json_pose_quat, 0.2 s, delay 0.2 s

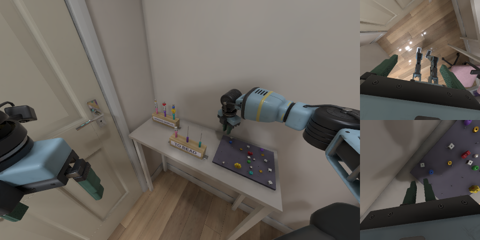R 619 -406 886, 4 -17 -98, -98 -20 0, 19. L 329 160 1097, 0 0 -100, 0 -100 0, 110. Base. Camera 194 -22 1335, 78 -20 -60, -25 -97 0
{"right": {"position": [0.619, -0.406, 0.886], "rotation": [0.055, 0.772, -0.629, 0.070], "gripper": 0.019}, "left": {"position": [0.329, 0.160, 1.097], "rotation": [0.000, 1.000, 0.000, 0.000], "gripper": 0.110}, "base": [0.000, 0.000, 0.000]}

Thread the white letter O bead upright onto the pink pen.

{"right": {"position": [0.612, -0.445, 0.856], "rotation": [0.070, 0.742, -0.662, 0.080]}}
